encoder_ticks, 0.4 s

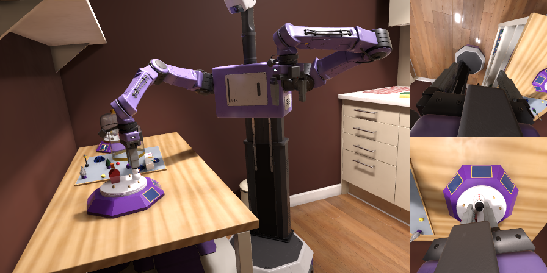R joints 113 22 37 60 -23 -80 -109, 641 -258 126, 0 0 -100, 51 86 0, 24. L joints 149 68 57 128 79 119 -120, 361 249 303, 0 0 -100, 71 -71 0, 94. Torso joints 759. Base. Camera 1391 497 459, -84 -49 -24, -48 87 -10
3338,2298,2465,2729,1785,1136,813,24,3743,2824,2701,3500,2949,3405,679,94,759,0,0,2048

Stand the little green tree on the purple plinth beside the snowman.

3428,2397,2433,2833,1762,1127,796,45,3743,2823,2702,3501,2950,3404,680,94,759,0,0,2048
